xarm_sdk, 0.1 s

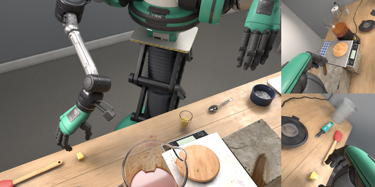R 646 -83 96, -1 0 -100, 81 -58 -1, 50, tips 15 15 124, 21 79 125, 4 80 125, -12 80 122, -27 82 109. L 393 332 395, 0 0 -100, -100 0 0, 96, tips 15 12 123, 21 -106 124, 4 -106 125, -13 -107 122, -28 -104 102. Camera 1017 274 822, -64 -24 -73, -35 94 0
right.set_servo_cartesian([645.8, -83.2, 96.1, -179.6, 0.1, 54.3])
right.set_gripper_position(439)
right.move_thumb(14.5, 14.9, 124.1)
right.move_index(21.0, 79.3, 125.4)
right.move_middle(4.1, 79.5, 125.4)
right.move_ring(-12.4, 79.9, 121.7)
right.move_little(-27.2, 82.0, 109.3)
left.set_servo_cartesian([393.2, 331.6, 394.6, 180.0, 0.0, -90.0])
left.set_gripper_position(850)
left.move_thumb(15.0, 11.9, 123.1)
left.move_index(21.1, -105.6, 124.2)
left.move_middle(4.0, -106.2, 125.3)
left.move_ring(-12.6, -106.9, 121.5)
left.move_little(-28.2, -104.4, 102.2)

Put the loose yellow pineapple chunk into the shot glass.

right.set_servo_cartesian([650.9, -84.5, 83.7, -179.8, -0.1, 54.4])
right.set_gripper_position(440)
right.move_thumb(14.6, 14.6, 124.1)
right.move_index(20.9, 79.5, 125.4)
right.move_middle(4.1, 79.6, 125.4)
right.move_ring(-12.5, 80.3, 121.7)
right.move_little(-27.1, 81.9, 109.4)
left.set_servo_cartesian([392.8, 331.6, 394.7, 180.0, 0.0, -90.0])
